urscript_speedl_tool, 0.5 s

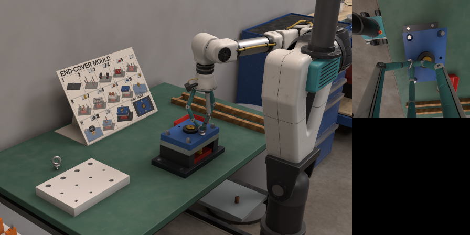R 111 744 1533, 1 100 0, -28 0 96, 0, tips 0 -6 197, 5 4 197, -3 5 197. Base. Camera 1735, 1 42 91, 100 -3 0

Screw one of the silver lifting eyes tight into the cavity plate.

speedl(in_tool([-0.001, 0.001, 0.000, 0.00, 0.00, 0.56]), a=5)
rq_move(246)
set_thumb([0.000, 0.003, 0.000])
set_index([-0.002, -0.002, -0.001])
set_middle([0.002, 0.000, -0.001])
set_base([0.000, 0.000, 0.000])
